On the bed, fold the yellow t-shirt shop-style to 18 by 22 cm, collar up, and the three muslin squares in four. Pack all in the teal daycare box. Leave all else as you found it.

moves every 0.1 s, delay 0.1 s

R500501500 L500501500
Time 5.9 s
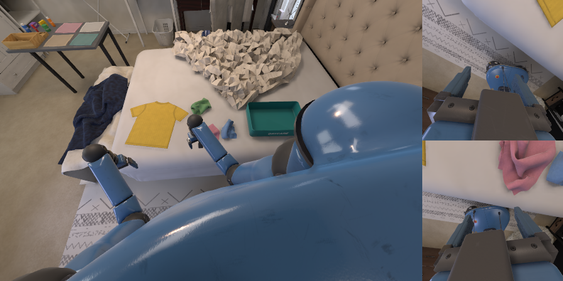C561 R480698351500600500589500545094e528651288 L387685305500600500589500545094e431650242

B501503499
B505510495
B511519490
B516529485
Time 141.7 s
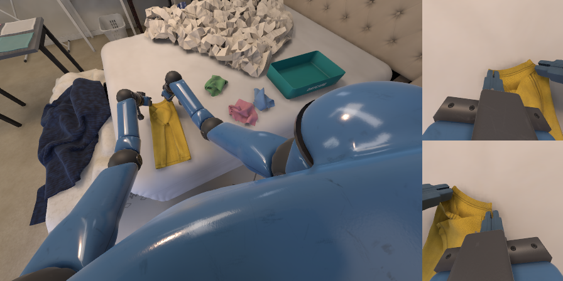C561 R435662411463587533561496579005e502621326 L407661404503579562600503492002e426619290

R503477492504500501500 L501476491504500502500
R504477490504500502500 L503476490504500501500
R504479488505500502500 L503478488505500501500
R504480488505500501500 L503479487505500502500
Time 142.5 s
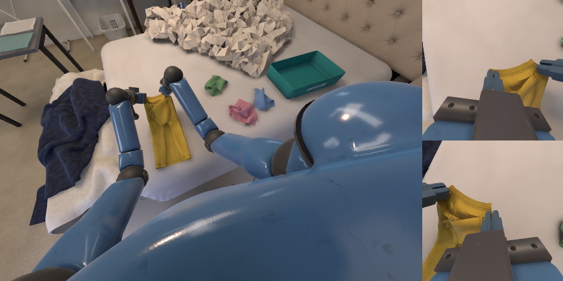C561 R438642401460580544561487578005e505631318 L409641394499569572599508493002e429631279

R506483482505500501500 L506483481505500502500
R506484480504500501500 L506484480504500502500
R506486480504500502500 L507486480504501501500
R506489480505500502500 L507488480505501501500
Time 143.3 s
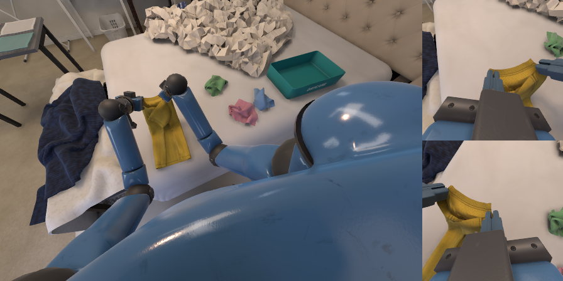C561 R444629384456571555562479576005e510640306 L415627376497559581599514494002e433641266

R508494477505500502500 L508494476505500502500
R507495477504500502500 L508495476504500502500
R507497478504500501500 L508496477504500501500
R506498480504500501500 L507498480504500501500
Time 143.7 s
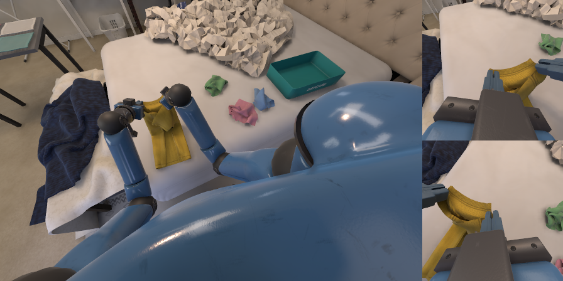C561 R447625374455566560563476574004e514644298 L418624365495553585599516495002e436646256

R505500486 L505500485503500501500
R503501491501500500500 L503501491
R501501496501500500500 L501501496
hold
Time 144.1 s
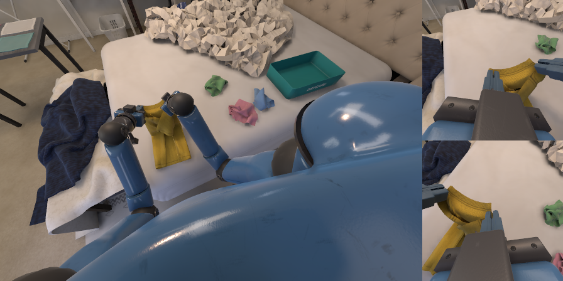C561 R449625367454563563563473573004e516647293 L421623358495549587598518496002e438649249

hold
hold
hold
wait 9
R501502497 L501502497
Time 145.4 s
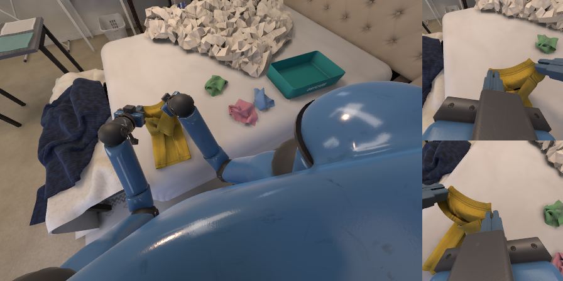C561 R449625367454563563563473573004e517647292 L421623358495549587598518496002e438649249

R502502494 L502503494
R504503489 L503504489
R505504485 L505505485499500500500
R505506483499500500500 L506507482
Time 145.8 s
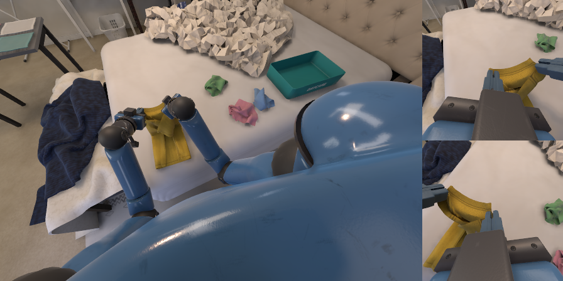C561 R451625363454563563563473573004e518648291 L422624354495549587598518496002e439650246

R506508482 L506508481499500500500
R506508482 L505509481499500499500
R506508482 L505510482499500499500
R506509483499500499500 L506510482498500500500
